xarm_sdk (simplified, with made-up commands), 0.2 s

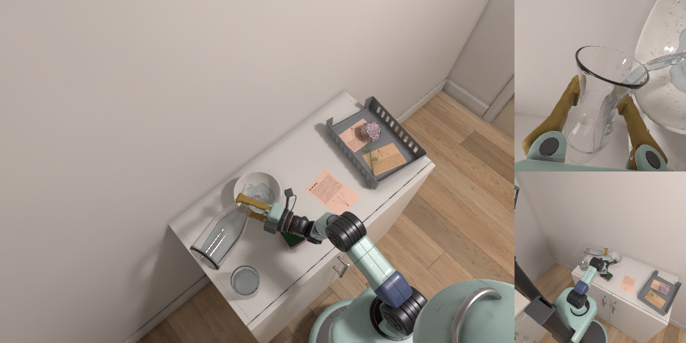R 544 100 921, 89 46 2, -3 11 -99, 53. Camera 137 300 1965, 39 -26 -88, -64 -77 -6
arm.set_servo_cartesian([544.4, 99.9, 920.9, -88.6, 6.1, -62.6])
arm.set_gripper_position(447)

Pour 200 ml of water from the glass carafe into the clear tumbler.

arm.set_servo_cartesian([544.2, 98.7, 922.6, -88.4, 7.9, -62.6])
arm.set_gripper_position(368)
